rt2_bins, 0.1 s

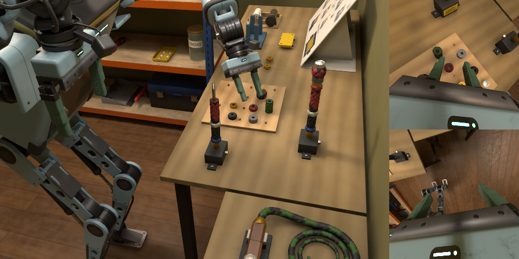R 382 -386 369, 0 0 -100, 0 -100 0, 110. L 579 154 70, 43 -49 -76, -75 -66 0, 44. Base. Camera 750 -845 741, -27 74 -62, 95 29 -7

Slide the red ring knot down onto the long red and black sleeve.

0 128 128 128 128 128 128 0 128 129 124 128 128 128 152 128 128 128
